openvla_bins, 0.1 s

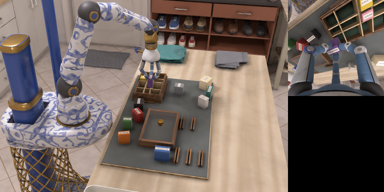R 35 -102 1758, 0 87 50, 93 -19 33, 23, tips 0 -20 146, 15 9 145, -19 10 146. Base. Camera 1038, 0 -83 -55

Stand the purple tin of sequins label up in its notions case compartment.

124 129 132 127 131 129 15 128 128 128 128 128 128 128 128 128 128 128 128
